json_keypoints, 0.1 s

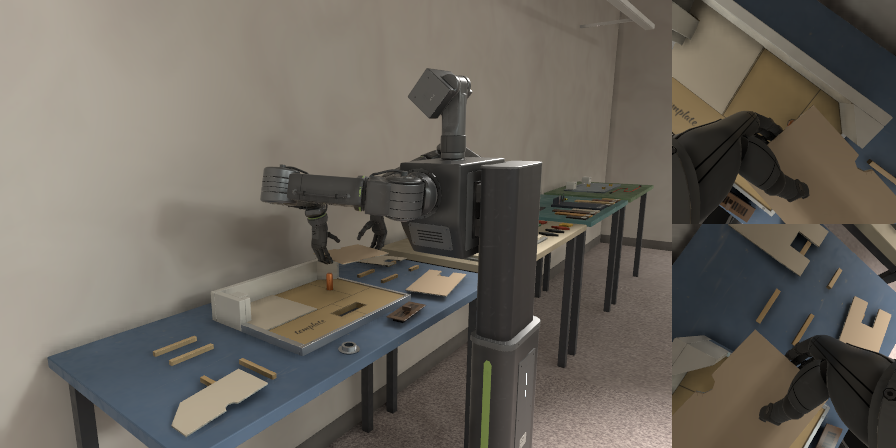R 453 -146 132, 12 72 -68, -13 -67 -73, 61, tips 13 3 105, 17 77 105, 3 76 105, -11 77 102, -23 78 91. L 481 -3 135, -16 -78 -61, -9 -60 79, 62, tips 13 -2 105, 18 -77 105, 3 -77 105, -11 -77 102, -23 -78 90. Base. Camera -541 1160 527, 64 -74 -19, -76 -65 -2
{"right": {"points": [438.4, -232.6, 214.4, 458.2, -118.8, 162.2, 447.7, -173.3, 102.7], "thumb": [12.7, 2.6, 104.9], "index": [17.2, 76.9, 105.4], "middle": [3.0, 76.4, 105.1], "ring": [-11.2, 76.8, 102.1], "little": [-22.9, 77.8, 90.7]}, "left": {"points": [500.7, 90.5, 207.6, 477.2, -27.5, 167.2, 484.6, 22.2, 101.9], "thumb": [12.7, -1.9, 104.8], "index": [18.1, -76.8, 105.1], "middle": [3.0, -77.1, 105.3], "ring": [-10.5, -76.8, 101.6], "little": [-22.7, -78.0, 90.4]}, "base": [0.0, 0.0, 0.000]}

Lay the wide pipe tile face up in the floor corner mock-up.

{"right": {"points": [389.2, -191.0, 211.9, 438.6, -85.9, 161.4, 414.1, -134.3, 101.4], "thumb": [12.8, 2.3, 105.0], "index": [17.2, 74.9, 105.4], "middle": [3.4, 76.1, 105.0], "ring": [-11.3, 76.0, 102.1], "little": [-23.0, 78.7, 90.7]}, "left": {"points": [534.7, 106.2, 205.8, 480.6, -1.2, 165.4, 501.0, 44.6, 100.2], "thumb": [12.8, -1.9, 104.8], "index": [18.3, -76.4, 105.2], "middle": [2.9, -76.9, 105.3], "ring": [-10.5, -76.1, 101.5], "little": [-23.2, -76.5, 91.4]}, "base": [-0.2, 0.2, 0.001]}
